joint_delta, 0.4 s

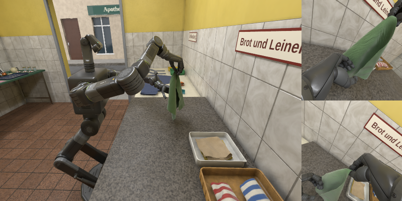R joints 113 26 -75 88 -112 85 -119, 565 -62 383, 20 11 -97, 98 3 21, 0, tips 13 46 123, 21 53 126, 3 53 126, -13 47 121, -28 49 109. L joints 73 44 -74 106 68 -26 82, 523 1 191, -6 -90 -44, -100 9 -3, 26, tips 15 -26 124, 21 -67 125, 4 -67 125, -12 -68 121, -27 -70 109. Torso joints 292. Base. Camera 376 -971 604, 2 91 -41, 100 -3 -3

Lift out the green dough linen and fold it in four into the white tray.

R500500500500500500500500t507532482i498479490m502489494r500501500l500500500 L473457515494419482555501t500500500i500500500m500500500r500500500l500500500
